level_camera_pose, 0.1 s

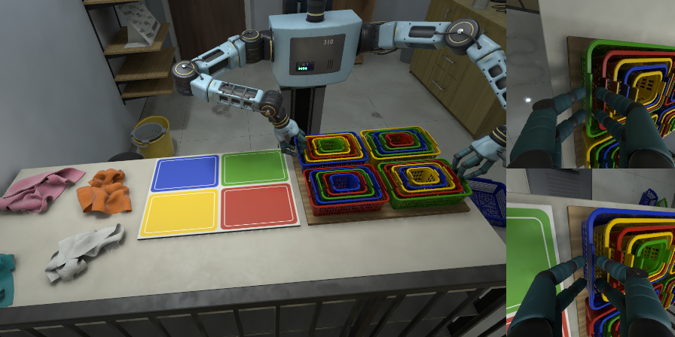R 124 724 841, 42 91 3, 91 -42 5, 11, tips 19 -14 131, 19 14 131, -19 14 131, -19 -14 131. L 638 716 689, -43 90 -3, -90 -43 -7, 12, tips 19 14 131, 19 -14 131, -19 -14 131, -19 14 131. Base. Camera 806, -4 70 72, 100 5 0
R531681460542591503591458505011t500500500i500500500m500500500r500500500 L659679422457590497410457493012t500500500i500500500m500500500r500500500 B500500500

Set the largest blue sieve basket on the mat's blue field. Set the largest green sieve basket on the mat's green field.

R532684460542591503591458505011 L659682422457590497410457493012t500500501r500501500
